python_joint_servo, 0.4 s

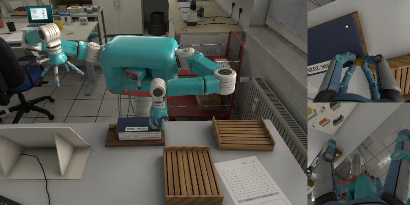R joints 101 84 -57 116 -58 108 51, 357 -301 1063, -1 2 -100, -98 -19 1, 126, tips 0 -72 124, 96 0 109, 0 72 124, -96 0 109. L joints 86 57 -72 119 -87 87 -150, 397 171 851, 0 0 -100, -64 77 0, 22, tips 0 17 123, 18 0 124, 0 -19 123, -17 0 124. Torso joints 325. Base. Camera 1230 325 1583, -80 -17 -57, -19 98 -2
right.servo_j([1.755, 1.472, -0.996, 2.017, -1.009, 1.878, 0.886])
right.gripper.move(0.126)
right.move_thumb(0.000, -0.072, 0.124)
right.move_index(0.096, 0.000, 0.109)
right.move_middle(0.000, 0.072, 0.124)
right.move_ring(-0.096, 0.000, 0.109)
left.servo_j([1.498, 0.990, -1.263, 2.084, -1.523, 1.519, -2.616])
left.gripper.move(0.022)
left.move_thumb(0.000, 0.017, 0.123)
left.move_index(0.018, 0.000, 0.124)
left.move_middle(0.000, -0.019, 0.123)
left.move_ring(-0.017, 0.000, 0.124)
torso.move(0.325)
base.move(0.000, 0.000, 0.000)

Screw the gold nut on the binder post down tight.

right.servo_j([1.753, 1.470, -0.998, 2.018, -1.011, 1.876, 0.886])
right.move_index(0.096, 0.000, 0.108)
right.move_ring(-0.095, 0.000, 0.109)
left.servo_j([1.491, 0.991, -1.263, 2.087, -1.532, 1.515, -2.913])
left.gripper.move(0.000)
left.move_thumb(0.000, 0.006, 0.117)
left.move_index(-0.002, 0.000, 0.114)
left.move_middle(0.000, 0.000, 0.114)
left.move_ring(0.000, 0.000, 0.114)
torso.move(0.326)
